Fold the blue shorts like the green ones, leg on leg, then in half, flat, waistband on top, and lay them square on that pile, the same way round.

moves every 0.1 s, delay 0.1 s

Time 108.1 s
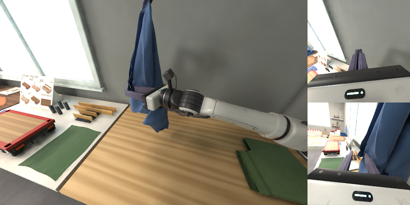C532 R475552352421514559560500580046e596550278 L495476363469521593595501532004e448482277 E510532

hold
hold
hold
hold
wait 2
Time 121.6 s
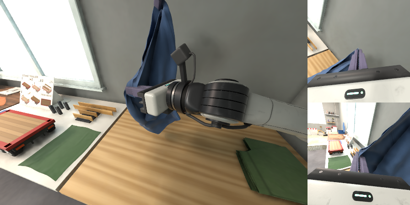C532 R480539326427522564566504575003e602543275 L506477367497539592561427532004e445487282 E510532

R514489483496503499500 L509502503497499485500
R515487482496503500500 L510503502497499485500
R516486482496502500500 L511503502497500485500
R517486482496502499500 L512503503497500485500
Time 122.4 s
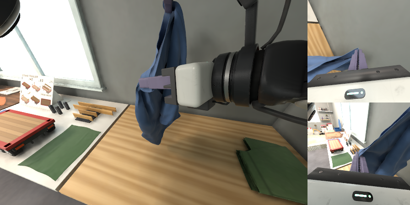C532 R495527311433530568573510568003e612530266 L515481369516546588523412542004e446490286 E510532

R519485483496502499500 L512504502498500485500
R519485484496502500500 L513505503497500485500
R519484485497502500500 L513504503497499485500
R519484485497503499500 L512504502497499485500
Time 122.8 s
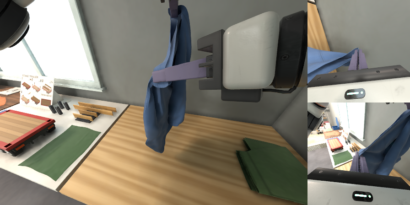C532 R504520304436535568576514564003e617525258 L521484370526545585503411546004e445493289 E510532

R518484486496503499500 L512504501496499486500
R517485487497504500500 L511504501494499486500
R518484488497505500500 L512505501493499487500
R518483488497505500500 L513506501493498487500
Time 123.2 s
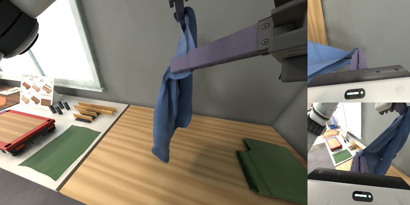C532 R513514299440539570579517559003e621521252 L526486369535546582484417553003e445496291 E510532

R517483488497504500500 L513506501493498487500
R518483489498504500500 L513506502492498487500
R518482489498505500500 L513506502492498487500
R518481489498505500500 L514506501493498487500
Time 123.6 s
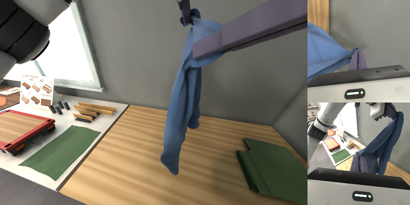C532 R521507295445542572583520552003e622517247 L533488369543548577468429562004e447498293 E510532

R518482489497505500500 L513506501493498487500
R515484491498504500500 L511506501494498489500
R512486492499503500500 L511505501495498491500e513521511
R511487493499503500500 L509504502496498492500e523534517
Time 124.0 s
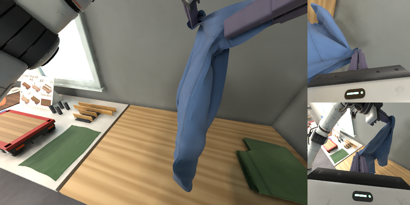C532 R528500291450546574587522545003e623513244 L539491367551548572456443569004e448501295 E510532

R510488494499502500500 L506505505496497493500e523532513
R507491495500501500500 L502504506497497495500e517521507
R503494496501501500500
L498502505500498499500
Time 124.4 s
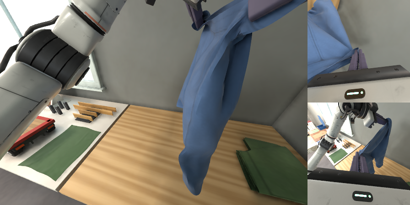C532 R533496290453548574588523541003e622511242 L543491366555547569450453572004e456513300 E510532

L498502505
hold
hold
hold
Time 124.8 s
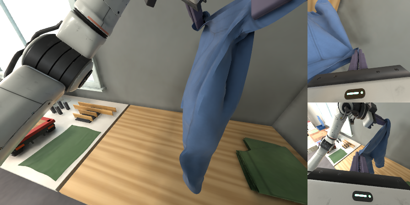C532 R533495290454548575589523541003e622511242 L543492366555547569449454573003e456514300 E510532

hold
hold
hold
hold
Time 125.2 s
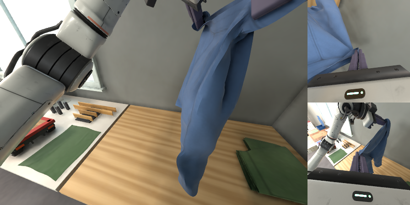C532 R533495290454548575588522541003e622511242 L543492366555547569449454573003e456514300 E510532

hold
hold
hold
hold
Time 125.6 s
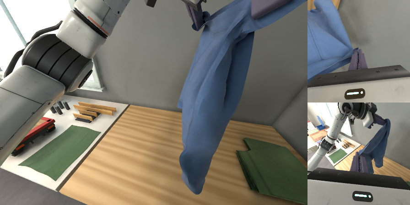C532 R533495290454548575588522541003e622511242 L543492366555547569449454573003e456514300 E510532

hold
hold
hold
hold
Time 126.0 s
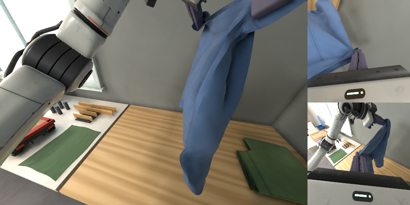C532 R533495290454548575588522541003e622511242 L543492366555547569449454573003e456514300 E510532

hold
hold
hold
hold
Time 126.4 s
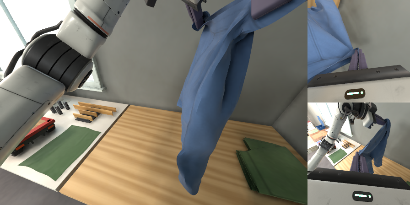C532 R533495290454548575588522541003e622511242 L543492366555547569449454573003e456514300 E510532

hold
hold
hold
hold
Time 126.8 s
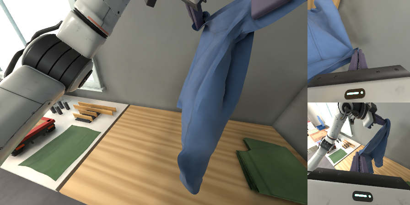C532 R533495290454548575588522541003e622511242 L543492366555547569449454573003e456514300 E510532

hold
hold
hold
hold
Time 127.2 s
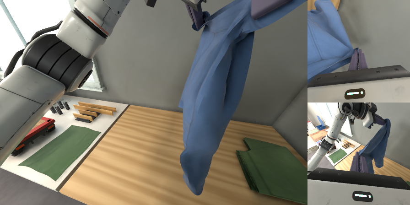C532 R533495290454548575588522541003e622511242 L543492366555547569449454573003e456514300 E510532

hold
hold
hold
hold
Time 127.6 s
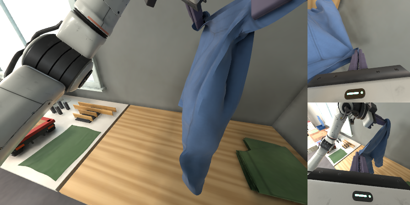C532 R533495290454548575588522541003e622511242 L543492366555547569449454573003e456514300 E510532

hold
hold
R499498500
R500498503
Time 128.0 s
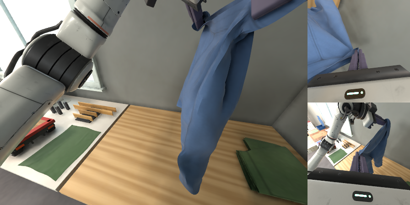C532 R533495290454548575588522541003e622511242 L543492366555547569449454573003e456514300 E510532

R500497505
R500497506
hold
R500498501
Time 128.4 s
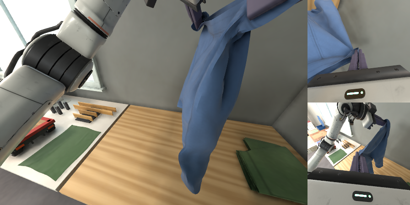C532 R533495292453548574588522541003e622512243 L542492367555547569449453572003e456514300 E510532

hold
hold
hold
hold
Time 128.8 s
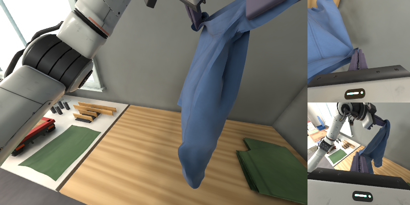C532 R533495292453547575588522541003e622512243 L542492367555547569448453572003e456514300 E510532

hold
hold
hold
hold
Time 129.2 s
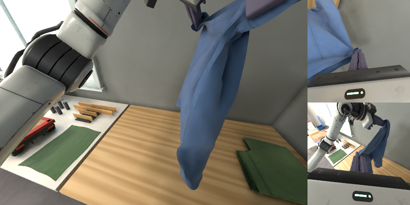C532 R533495292453547575588522541003e622512243 L542492367555547569448453572003e456514300 E510532

hold
hold
hold
hold
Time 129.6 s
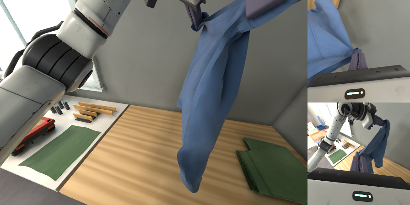C532 R533495292453547575588522541003e622512243 L542492367555547569448453572003e456514300 E510532

hold
hold
hold
hold
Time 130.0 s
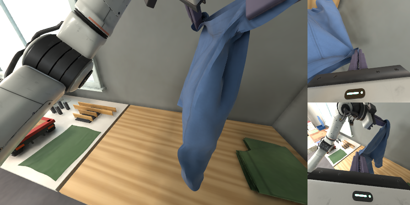C532 R533495292453547575588522541003e622512243 L542492367555547569448453572003e456514300 E510532

hold
hold
hold
hold
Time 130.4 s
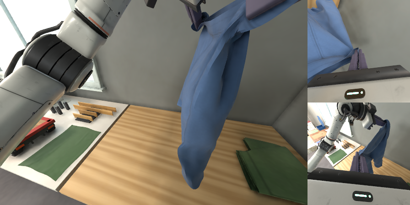C532 R533495292453547575588522541003e622512243 L542492367555547569448453572003e456514300 E510532

hold
hold
hold
hold
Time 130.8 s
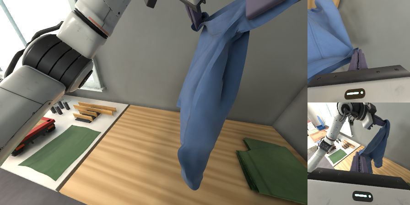C532 R533495292453547575588522541003e622512243 L542492367555547569448453572003e456514300 E510532

hold
hold
hold
hold
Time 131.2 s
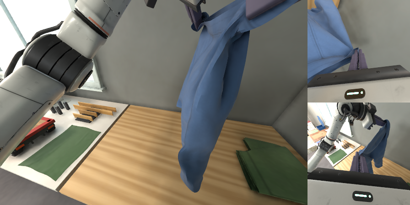C532 R533495292453547575588522541003e622512243 L542492367555547569448453572003e456514300 E510532

hold
hold
hold
hold
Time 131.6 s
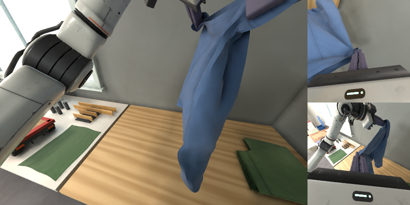C532 R533495292453547575588522541003e622512243 L542492367555547569448453572003e456514300 E510532

hold
hold
hold
hold
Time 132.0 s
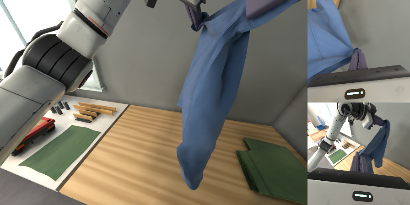C532 R533495292453547575588522541003e622512243 L542492367555547569448453572003e456514300 E510532

R504501499500501500500 L504503501
R508503498 L509506499500501500500
R513505496500502499500 L515509498500501499500e511511502
R516507496499502498500 L518510497501502499500e515515503
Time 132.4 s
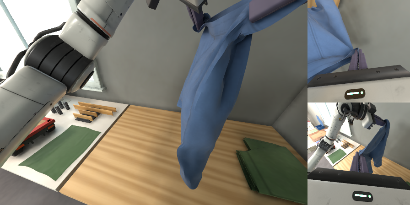C532 R535496292454548575589522540003e623513242 L544493367555547569449454572003e457514300 E510532

R518509496499502498500 L520512497501502499500e514515502
R520510495499503498500 L521513497501502498500e514514501
R521510494499503498500 L522513496501503498500e514515501
R520510494499503498500 L522513496500503498500e514516499
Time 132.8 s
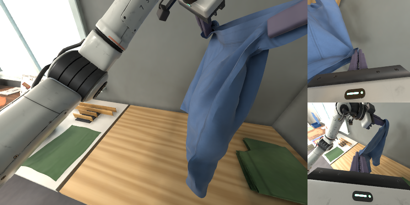C532 R543501290458551575591520537003e627516237 L553498365559545567450455574003e463521301 E510532

R519511495499503497500e509509484 L522514496500502498500e513514499
R519511495499503497500 L521515496501502498500e512513500
R519511495499503498500 L521515496501503498500e511513500
R519512495499503498500 L521515496501503498500e511514499
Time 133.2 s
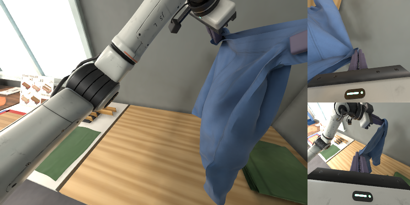C532 R551506288463554576593517533003e631520231 L563504363563543564452456576003e469527301 E510532

R519512495499503498500 L520515496501502499500e512512498
R519512495499503497500 L520515496501503499500e511511498
R518512495499503497500 L520516496501503498500e510514498
R518513495499504497500 L520516496501503497500
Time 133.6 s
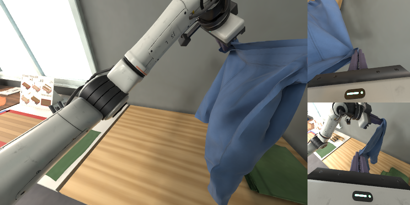C532 R559512286468556576595515528003e634526224 L572510360567541561455457578003e473533300 E510532

R518513495498504497500 L520516496501503498500
R518513495498504497500 L520516495501503498500
R518514495498504497500 L520516495501502498500
R518514495498504497500 L519517496501503498500
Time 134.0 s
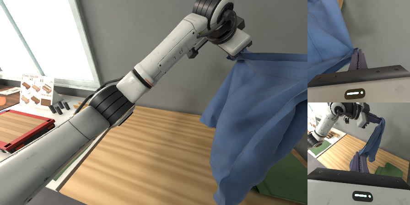C532 R567518284475560576597511523003e636530217 L581517358572538558457458580003e477538299 E510532

R516513496498503498500 L517516496501503498500
R514512496498503498500 L515515496500502498500
R512510497499503498500 L513512497500502499500
R509507498499502498500 L509510498
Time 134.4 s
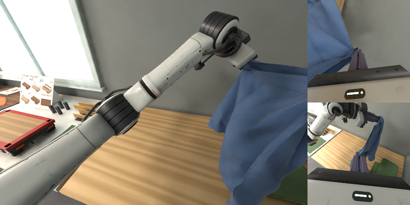C532 R574524282481563575598509518003e637534211 L588523356575535556459459581003e480543298 E510532

R504503499 L505505499501501500500
R501500499
hold
hold
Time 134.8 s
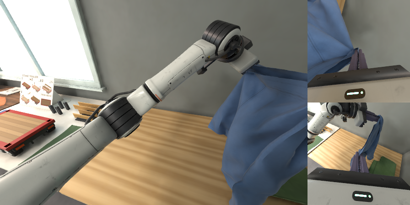C532 R576526281483565575598507516003e637535209 L591526355576535554460458582003e481544297 E510532

hold
R496504502500501501500 L495507501500499501500
R491511503498501501500 L490513502500499503500
R485517504496501501500 L486519504500499505500
